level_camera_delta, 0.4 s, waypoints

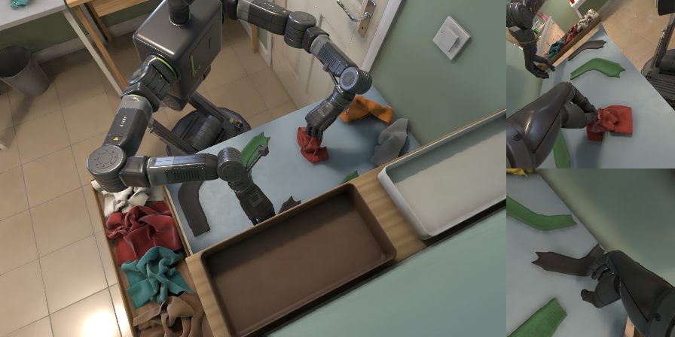R -1 936 263, 0 100 0, 66 0 -75, 30, tips 15 24 124, 21 70 125, 4 69 125, -12 70 122, -27 72 109. L 180 938 550, 1 100 0, 85 0 52, 0, tips 12 -42 125, 20 -47 124, 4 -54 126, -13 -48 121, -27 -49 110. Base. Camera 1043, -3 92 40, 100 3 0

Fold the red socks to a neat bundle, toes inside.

R500500500500500500501t500500500i500500500m500500500r500500500l500500500 L496522524501521500500t507468484i499515493m501511494r500500500l500500500 B500500500
